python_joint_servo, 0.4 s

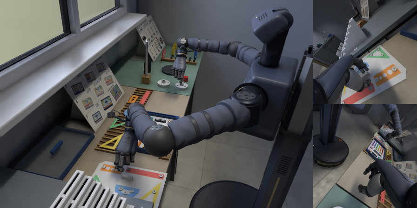R joints 78 54 -76 78 119 -90 -85, 520 -281 113, 0 0 -100, -34 94 0, 22, tips 15 21 124, 15 72 126, 6 43 74, -10 40 66, -22 39 60. L joints 84 60 -102 106 61 -115 151, 449 423 49, -3 13 -99, 25 -96 -14, 24, tips 15 -27 124, 24 -66 125, 6 -66 125, -10 -40 66, -22 -39 59. Torso joints 556. Base. Camera -28 1054 816, 40 -75 -52, -87 -49 3
right.servo_j([1.359, 0.939, -1.329, 1.369, 2.080, -1.564, -1.489])
right.gripper.move(0.022)
right.move_thumb(0.015, 0.021, 0.124)
right.move_index(0.015, 0.072, 0.126)
right.move_middle(0.006, 0.043, 0.074)
right.move_ring(-0.010, 0.040, 0.066)
right.move_little(-0.022, 0.039, 0.060)
left.servo_j([1.463, 1.044, -1.773, 1.856, 1.061, -1.998, 2.633])
left.gripper.move(0.024)
left.move_thumb(0.015, -0.027, 0.124)
left.move_index(0.024, -0.066, 0.125)
left.move_middle(0.006, -0.066, 0.125)
left.move_ring(-0.010, -0.040, 0.066)
left.move_little(-0.022, -0.039, 0.059)
torso.move(0.556)
base.move(0.000, 0.000, 0.000)

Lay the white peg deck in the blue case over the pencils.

right.servo_j([1.360, 0.940, -1.328, 1.372, 2.080, -1.563, -1.487])
right.move_middle(0.006, 0.044, 0.074)
right.move_ring(-0.010, 0.041, 0.065)
right.move_little(-0.021, 0.039, 0.059)
left.servo_j([1.464, 1.080, -1.768, 1.892, 1.059, -2.006, 2.631])
left.move_middle(0.006, -0.067, 0.125)
left.move_little(-0.021, -0.039, 0.059)
